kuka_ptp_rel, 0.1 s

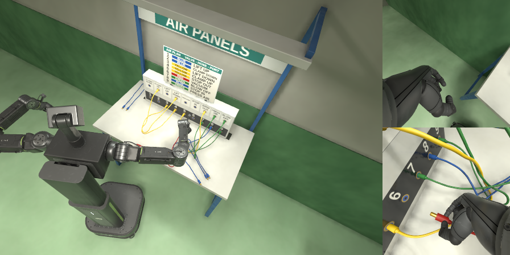R joints 25 80 -38 91 67 -57 141, 507 -520 906, 67 35 -66, -26 -72 -65, 3, tips 13 26 91, 15 46 93, 5 38 53, -8 37 46, -18 35 42. L joints 106 104 -99 127 85 -69 85, 393 374 1046, 10 -61 -78, -65 -64 42, 14, tips 14 -21 90, 14 -58 91, 5 -37 62, -8 -34 56, -18 -33 50. Torso joints 740. Base. Camera -429 -528 2212, 58 -2 -81, 10 -99 10

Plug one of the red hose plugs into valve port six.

R: PTP_REL {A1 3.03, A2 -3.83, A3 -0.39, A4 -5.13, A5 -1.97, A6 -1.37, A7 -3.37}
R: GRIP(0.0)
L: GRIP(14.0)
